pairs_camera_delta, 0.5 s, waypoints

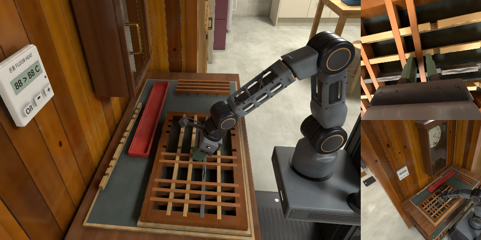R 62 119 931, -38 70 60, 11 -61 79, 24. Camera 1488, -3 -80 -61

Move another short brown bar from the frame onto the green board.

position x=+0 y=+0 z=-1 rotation rx=-0.2 ry=+0.0 rz=+0.1 grip=-24
